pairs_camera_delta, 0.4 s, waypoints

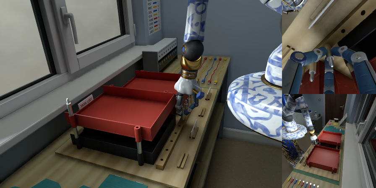R 167 68 890, -5 89 45, -98 -12 12, 11, tips 0 -14 147, 12 7 147, -11 7 148. Base. Camera 519, -8 -90 -42

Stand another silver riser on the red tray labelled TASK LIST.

position x=+0 y=-3 z=-1 grip=-11 thumb thumb_x=+0 thumb_y=+16 thumb_z=-8 index index_x=-18 index_y=-11 index_z=-12 middle middle_x=+20 middle_y=-11 middle_z=-13 | base forward=+0 left=+0 turn_left=+0.0
